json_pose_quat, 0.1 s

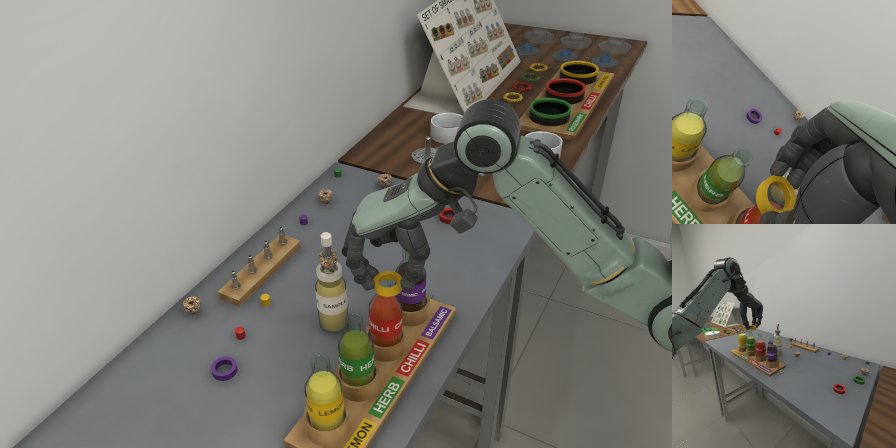R 406 158 203, 0 -1 -100, 91 41 0, 34, tips 19 27 148, 31 80 150, 8 80 150, -14 52 67. Base. Camera -27 702 810, 56 -58 -59, -75 -66 -6
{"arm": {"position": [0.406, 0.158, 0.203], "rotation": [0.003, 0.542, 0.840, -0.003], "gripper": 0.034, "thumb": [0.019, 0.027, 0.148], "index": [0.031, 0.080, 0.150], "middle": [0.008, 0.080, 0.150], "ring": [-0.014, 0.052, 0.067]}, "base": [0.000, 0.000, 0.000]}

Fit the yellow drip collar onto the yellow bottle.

{"arm": {"position": [0.404, 0.209, 0.210], "rotation": [0.000, 0.520, 0.854, 0.000], "gripper": 0.019, "thumb": [0.021, 0.040, 0.146], "index": [0.030, 0.075, 0.149], "middle": [0.007, 0.075, 0.148]}}
